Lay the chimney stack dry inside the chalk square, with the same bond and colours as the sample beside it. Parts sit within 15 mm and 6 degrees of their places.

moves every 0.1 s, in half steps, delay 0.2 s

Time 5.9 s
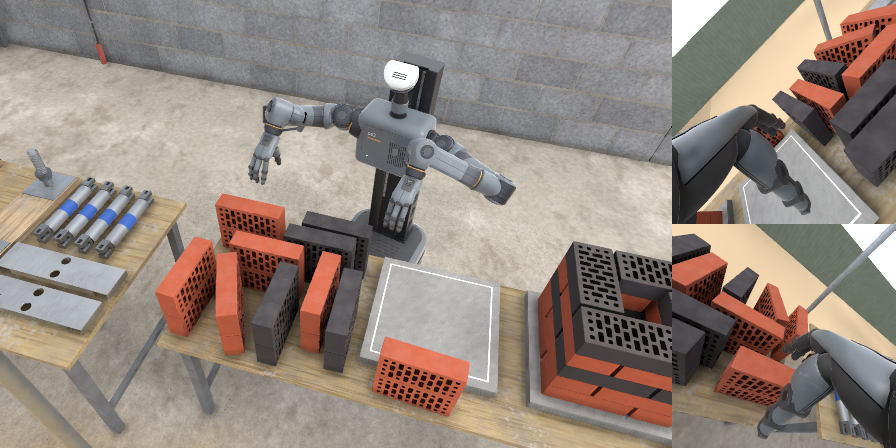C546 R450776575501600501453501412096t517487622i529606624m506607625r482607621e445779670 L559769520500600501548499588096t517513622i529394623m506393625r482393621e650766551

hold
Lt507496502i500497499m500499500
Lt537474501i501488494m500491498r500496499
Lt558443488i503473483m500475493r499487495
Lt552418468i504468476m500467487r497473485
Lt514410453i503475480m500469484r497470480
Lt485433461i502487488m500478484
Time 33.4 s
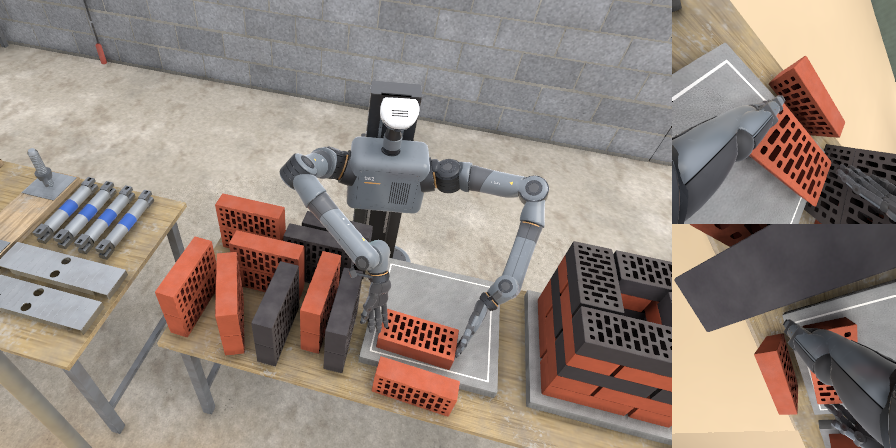C546 R548809438530528409490596526025t558603574i533640600m506650605r478644597e479734526 L603827455403522508489427568030t558397574i533356595m506344598r478354595e676760544

R504498501 L505498503i500501499m500507507
R504500501 L503498503501500504500i500499498m500505506
Li500497498m500504504
hold
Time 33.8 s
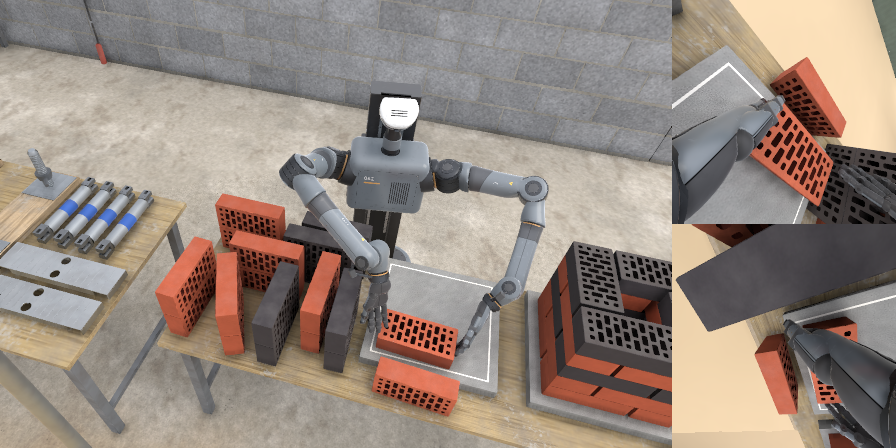C546 R549809438531528409490596526025t558603574i533640600m506650605r478644597e480734526 L605827455403522509490427567025t558397574i533361598m506350604r478359600e676761544

Ri500499500 Li500498500m500502502
Ri500503496 Lm500501501
R498498500i500499500 L496500501m500500501r500501500
R496498501i501504494 Lm500499500r500499499
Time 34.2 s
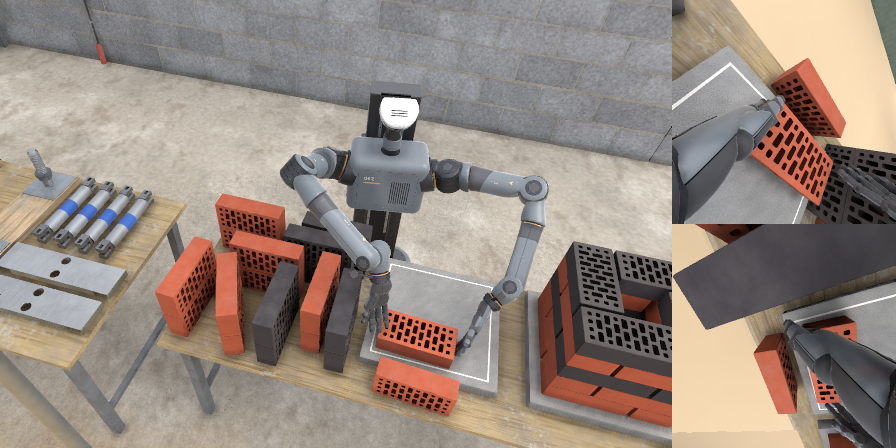C546 R549809438531528409490596526025t558603574i533639602m506650605r478644597e480734526 L605827455403521508490427567027t558397574i533357596m506350605r479360601e677761545

L496498499r500498498
R498500500 Lm500497497r500497497
Lm500499498r500497497
L500498500m500500499
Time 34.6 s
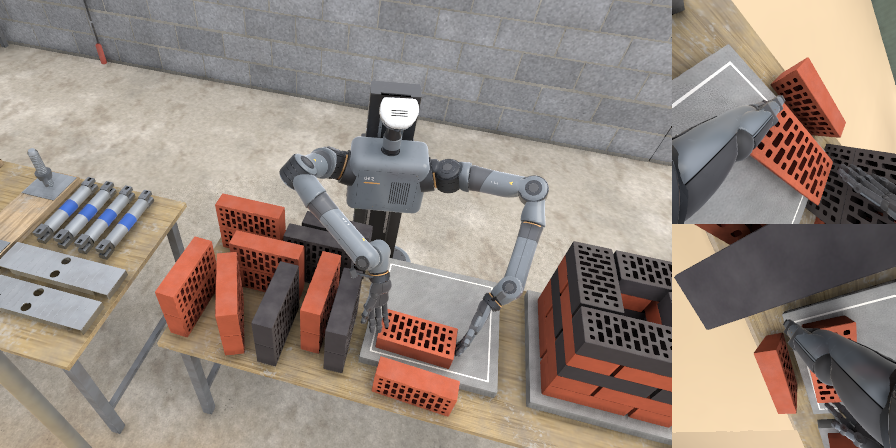C546 R549809438531528409490596526025t558603574i533640600m506650605r478644597e480734526 L605827455403521508490426567028t558397574i533357597m506348604r478358599e677761545

R500498500i500499500 L500486500
Ri500503496 L500472500
R498494500m500503496 L498456502
R498494502 L498444502m500498497
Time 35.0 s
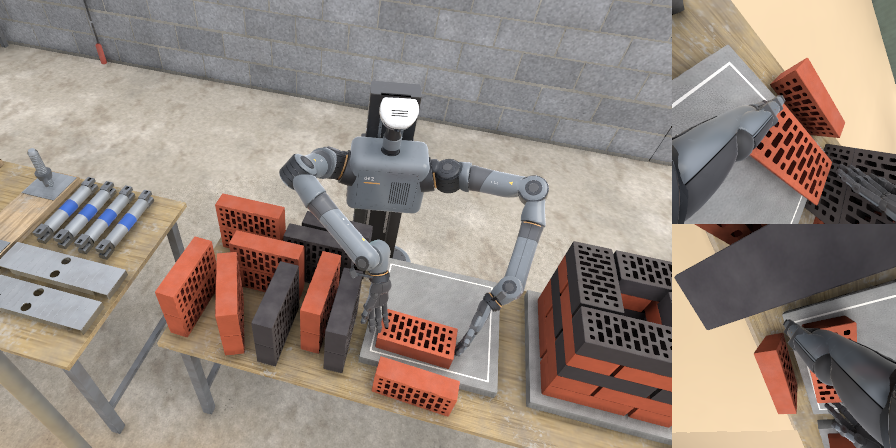C546 R549808438531528409490596526025t558603574i533638602m506650605r478644597e479734526 L605825455402521508490426567027t558397574i533357597m506350605r478355597e677760545

R500494502 L498438502m500498496
R500494500 L500440502m500496495
R500494500i500499500 L503452512495498497500m500496496
Ri500503496 L503468524490492494500
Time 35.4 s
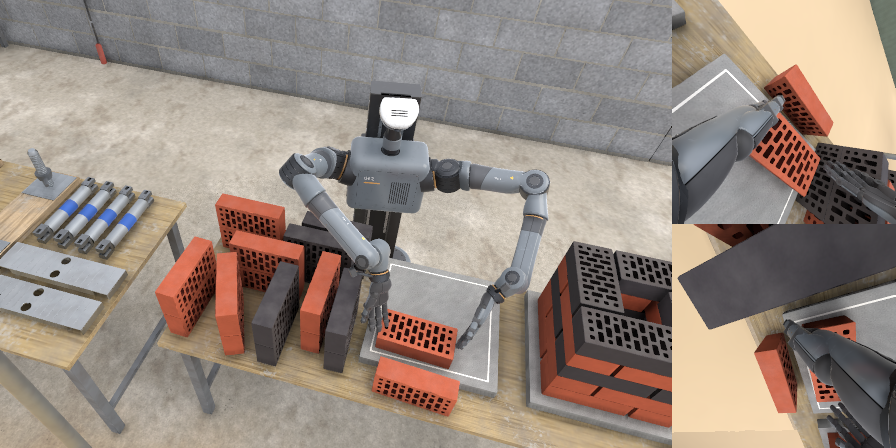C546 R549807438531528409490596526025t558603574i533640600m506650605r478644597e479734526 L605812455402521508490426567027t558397574i533357597m506350605r478355597e677756549

Ri500499500 L505492534488488490500m500497496
R498498500i501504494 L506510536487488489500m500498497
L504526526490492492500m500500499
L503534514495496497500
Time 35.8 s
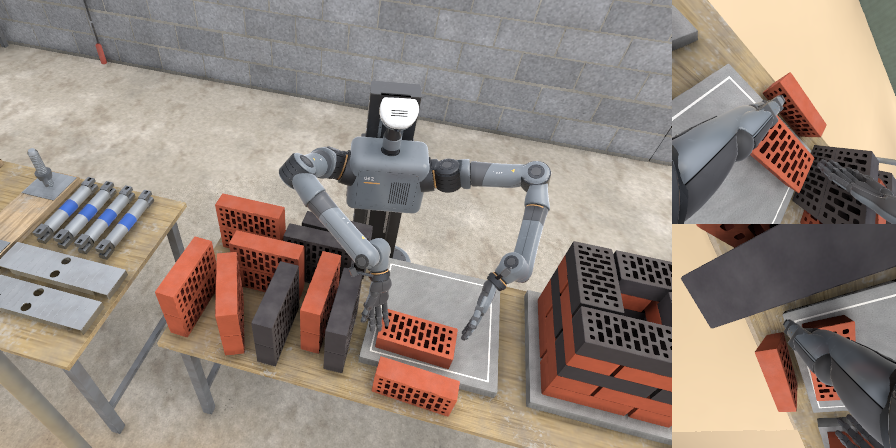C546 R549807438531528409490596526024t558603574i533638602m506650605r478644597e479734526 L606808460404527500481432571028t558397574i533357597m506347601r478355597e680754559

L501540504498498498500m500501501
L500542500
L498542500
Ri500499500 L500540500
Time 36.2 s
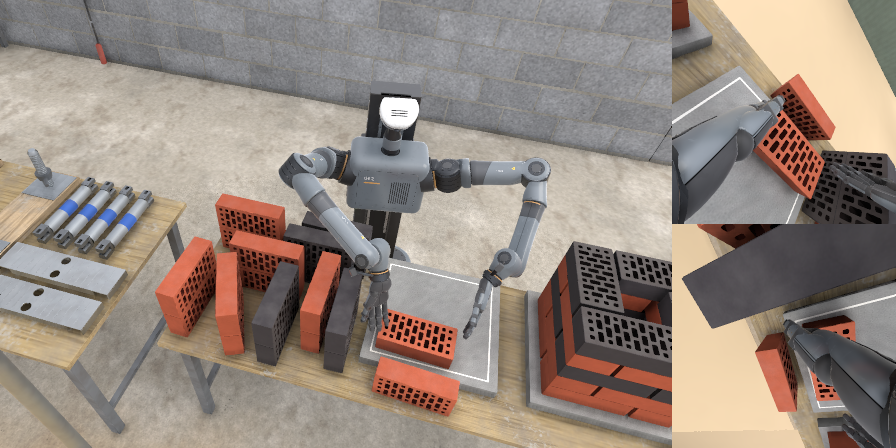C546 R549807438531528409490596526025t558603574i533640600m506650605r478644597e479734526 L606816463405529496477436573028t558397574i533357597m506347601r478355597e681756560

Ri500503496 L498534500
L496528501
L489516505e495498489
L479506507
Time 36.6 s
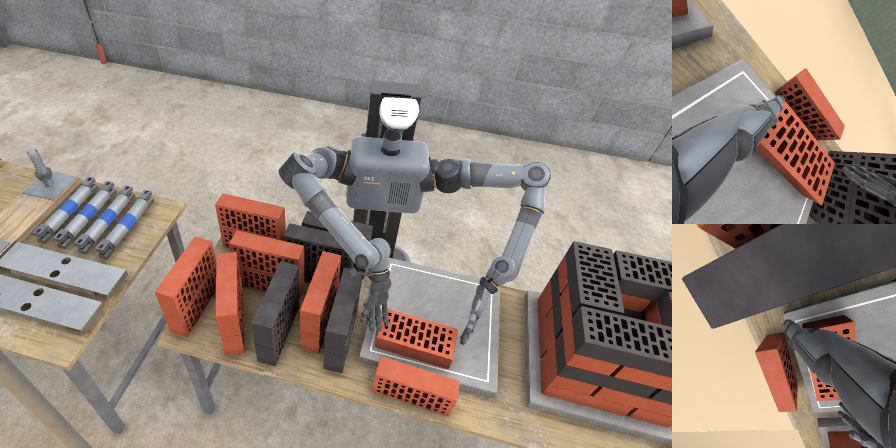C546 R548807438531528409490596526025t558603574i533639602m506650605r478644597e479734526 L606824463404529496477436573028t558397574i533357597m506347601r478355597e680758557

L473500508
Ri500499500 L475502508
Ri500503496 L487500505r500499499
R500500500i500499500 L497500503
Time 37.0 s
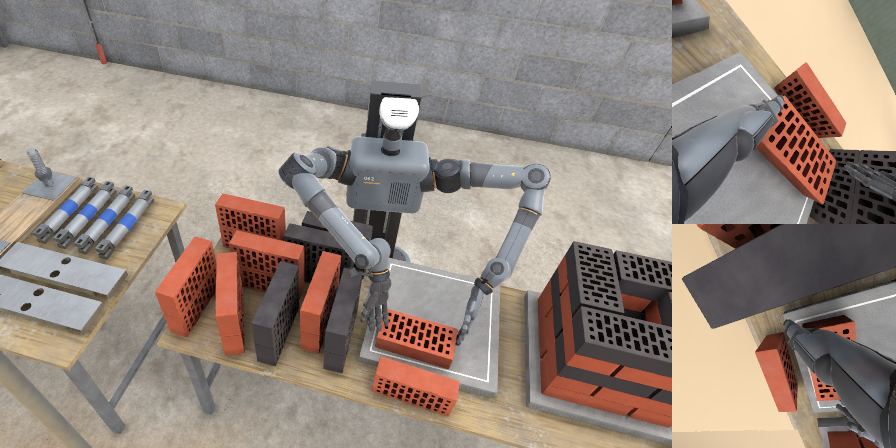C546 R548807438531528409490596526025t558603574i533640600m506650605r478644597e479734526 L602826464405530495476436573029t558397574i533357597m506346600r478354595e680757556

Ri501504494 L506500499m500503504r500501501
L512498497
L510498498m500503504r500501501
Lr500502502
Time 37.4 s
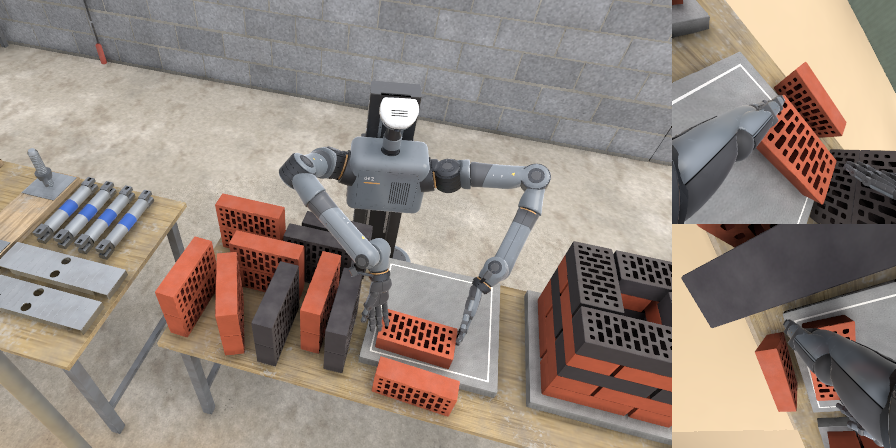C546 R549807438531528409490596526025t558603574i533639601m506650605r478644597e479734526 L603826464405530495476436573029t558397574i533357597m506347601r478354595e680757556

Lm500500499
L500500500m500499499r500501501
Ri500499500 L498500500
Ri500503496 L492500502
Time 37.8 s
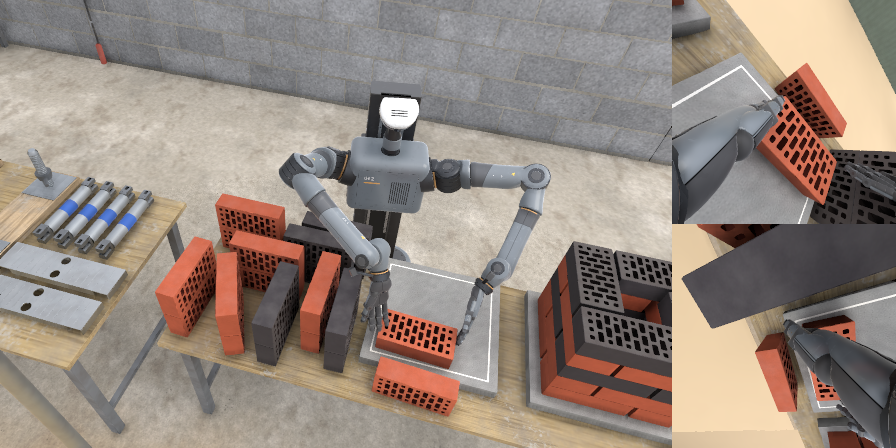C546 R548807438531528409490596526025t558603574i533640600m506650605r478644597e479734526 L603826464405529496477436573028t558397574i533357597m506348602r478356597e680757556

L487500505
R500500500 L479500507m500499498
L474500510
R500500500 L476500510m500501501r500503504
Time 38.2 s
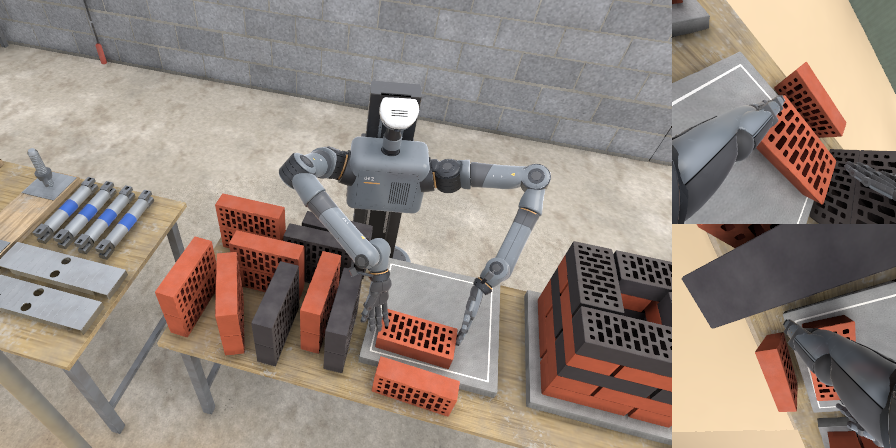C546 R549807438531528409490596526025t558603574i533640600m506650605r478644597e479734526 L602826464405530495476436573029t558397574i533357597m506345599r478354595e680757556

Ri500499500 Lm500504504r500504505
Ri500503496 L497500503m500506508
R498500500 L508500498m500508509r501506508
L516500497m500507509r501506507
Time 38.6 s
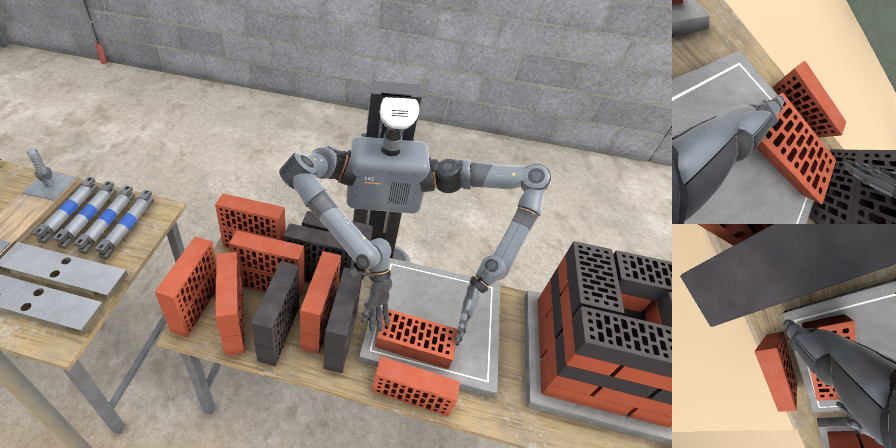C546 R549807438531528409490596526025t558603574i533638602m506650605r478644597e479734526 L601826465405531494475437574030t558397574i533357597m506343596r478352592e680757556

L518498496r501506507
Ri500499500 L512498497m500505506r501505505
Lm500503503r500503503
Ri500503496 L500500502m500501500r500499500
